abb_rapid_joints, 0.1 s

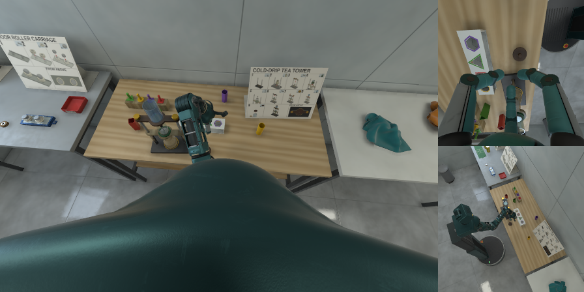R joints -20 20 100 -31 -94 -136, 508 93 208, -1 0 -100, -83 56 0, 29, tips 0 -23 152, 19 11 153, -20 11 153. Torso joints 770. Base. Camera 91 3 883, 43 2 -90, 6 -100 0
MoveAbsJ [-19.7,20.3,100.4,-31.5,-94.1,-135.8], vmax, fine, tool0;
g_MoveTo 29.1;
Set_thumb [0.0,-23.3,152.4];
Set_index [19.4,11.2,152.7];
Set_middle [-19.8,11.4,152.7];
Set_torso [769.6];
Set_base [0.0,0.0,0.0];

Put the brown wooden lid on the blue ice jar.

MoveAbsJ [-20.7,15.3,96.3,-32.6,-87.1,-128.9], vmax, fine, tool0;
g_MoveTo 29.7;
Set_thumb [0.0,-23.6,152.5];
Set_index [19.8,11.5,153.0];
Set_middle [-20.2,11.7,152.9];
